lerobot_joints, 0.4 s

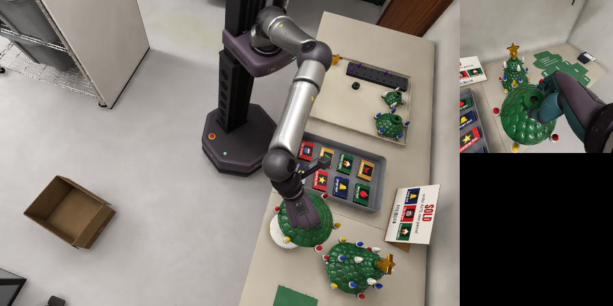R joints 21 66 -59 43 -87 -74 144, 690 -349 1160, 14 41 -90, 95 -32 0, 26, tips 15 18 124, 14 73 125, 6 45 63, -10 43 56, -22 42 51. Torso joints 788. Base. Camera 666 -672 1953, -31 28 -91, 58 81 5
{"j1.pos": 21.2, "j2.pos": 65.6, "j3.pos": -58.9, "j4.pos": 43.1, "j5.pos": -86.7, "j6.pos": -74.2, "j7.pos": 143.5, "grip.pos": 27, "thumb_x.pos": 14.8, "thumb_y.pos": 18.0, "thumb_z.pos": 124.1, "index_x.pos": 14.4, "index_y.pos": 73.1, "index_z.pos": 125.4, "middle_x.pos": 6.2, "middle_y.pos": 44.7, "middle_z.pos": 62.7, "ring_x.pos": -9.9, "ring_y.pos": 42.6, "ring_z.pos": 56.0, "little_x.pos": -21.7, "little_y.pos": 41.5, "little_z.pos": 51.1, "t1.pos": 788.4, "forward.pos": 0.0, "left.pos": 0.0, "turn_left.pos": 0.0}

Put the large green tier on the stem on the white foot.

{"j1.pos": 19.3, "j2.pos": 71.1, "j3.pos": -55.7, "j4.pos": 49.9, "j5.pos": -82.4, "j6.pos": -67.3, "j7.pos": 134.6, "grip.pos": 11, "thumb_x.pos": 19.0, "thumb_y.pos": 54.0, "thumb_z.pos": 112.0, "index_x.pos": 20.1, "index_y.pos": 38.6, "index_z.pos": 112.7, "middle_x.pos": 6.2, "middle_y.pos": 44.5, "middle_z.pos": 62.8, "ring_x.pos": -10.3, "ring_y.pos": 42.4, "ring_z.pos": 56.2, "little_x.pos": -21.3, "little_y.pos": 41.5, "little_z.pos": 51.2, "t1.pos": 788.5, "forward.pos": 0.0, "left.pos": -0.1, "turn_left.pos": 0.0}
